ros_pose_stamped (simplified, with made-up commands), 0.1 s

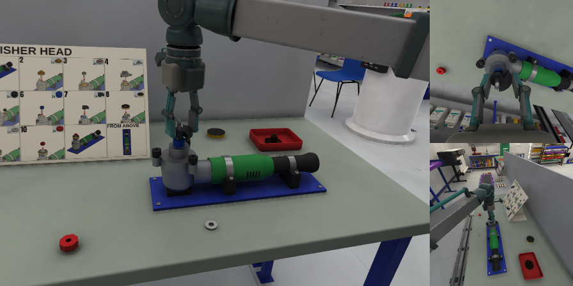R 755 -566 160, 0 0 -100, -92 -38 0, 41. Base. Camera 846 -4 403, -25 -86 -44, -97 25 7
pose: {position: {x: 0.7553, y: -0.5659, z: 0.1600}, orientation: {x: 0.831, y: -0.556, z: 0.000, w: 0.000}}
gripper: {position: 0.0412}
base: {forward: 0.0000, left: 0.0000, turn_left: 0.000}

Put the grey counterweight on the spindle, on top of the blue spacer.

pose: {position: {x: 0.7553, y: -0.5659, z: 0.1490}, orientation: {x: 0.831, y: -0.556, z: 0.001, w: 0.000}}
gripper: {position: 0.0375}
base: {forward: -0.0002, left: 0.0000, turn_left: 0.000}
